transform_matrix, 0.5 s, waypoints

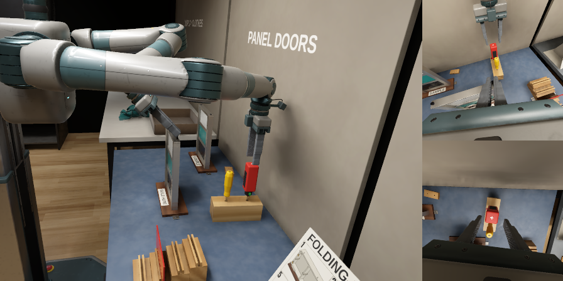R 748 -166 255, 0 0 -100, -10 -99 0, 64. L 475 -97 334, 70 -11 -71, -16 -99 0, 7. Base. Camera 318 -1051 676, 27 90 -35, 96 -26 8
right matrix: 0.995 -0.101 -0.003 0.748 -0.101 -0.995 0.004 -0.166 -0.004 -0.003 -1.000 0.255; gripper: 0.064
left matrix: 0.700 -0.158 0.697 0.475 -0.110 -0.987 -0.114 -0.097 0.706 0.003 -0.708 0.334; gripper: 0.007
base: 0.000 0.000 0.000

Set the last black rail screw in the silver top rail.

right matrix: 0.995 -0.101 -0.003 0.748 -0.101 -0.995 0.002 -0.166 -0.004 -0.002 -1.000 0.255
left matrix: 0.699 -0.158 0.697 0.472 -0.110 -0.987 -0.113 -0.095 0.706 0.002 -0.708 0.324; gripper: 0.000
